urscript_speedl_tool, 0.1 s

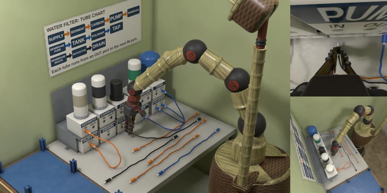R -85 1368 2004, -12 99 11, 68 0 73, 12. Camera 1418, 0 50 87, 100 0 0

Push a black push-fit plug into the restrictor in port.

speedl(in_tool([-0.005, 0.002, -0.006, 0.00, 0.00, 0.00]), a=5)
rq_move(255)
